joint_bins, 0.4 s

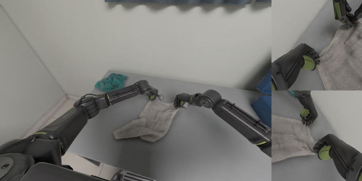R joints 52 46 -60 101 55 -58 18, 524 -166 813, 0 2 -100, 85 53 1, 0, tips 17 51 119, 22 57 125, 4 56 124, -13 52 122, -28 54 109. L joints 58 16 -69 77 38 -61 33, 578 -1 776, 0 0 -100, -90 44 0, 1, tips 16 -43 122, 20 -59 125, 4 -59 124, -12 -56 122, -27 -58 110. Torso joints 368. Base. Head 13 45. Camera 102 16 1339, 69 15 -71, 22 -98 0

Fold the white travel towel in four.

129 129 129 130 127 127 129 0 128 128 128 128 128 128 128 128 128 128 128 128 128 128 128 129 129 128 131 127 126 129 0 129 127 128 128 129 128 128 129 128 128 128 128 128 129 128 128 128 128 128 128 128
